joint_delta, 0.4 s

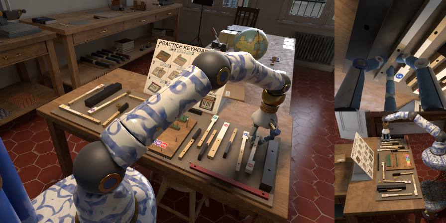R joints 28 54 -6 60 6 66 -123, 583 -303 36, 0 1 -100, 1 100 1, 18, tips 0 -14 146, 16 11 147, -17 10 147. Torso joints 495. Base. Camera -177 -265 585, 76 36 -55, 46 -89 5

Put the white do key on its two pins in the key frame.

R488438502494492567517485t500513493i496491497m505491497
